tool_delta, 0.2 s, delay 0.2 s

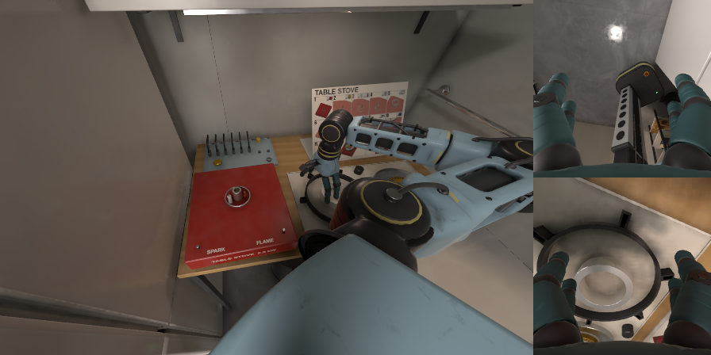R 175 464 397, 2 100 2, -48 -1 88, 112, tips 18 -66 131, 19 66 131, -19 66 131, -19 -66 131. L -376 262 -363, -1 100 -8, -28 7 96, 112, tips 19 66 131, 19 -66 131, -19 -66 131, -19 66 131. Base. Head -50 47. Camera 1395, 0 74 68, 100 0 0

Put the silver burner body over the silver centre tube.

R436473519500503501499t501500501i500501500m500500500r500500500 L500500500 B500500500
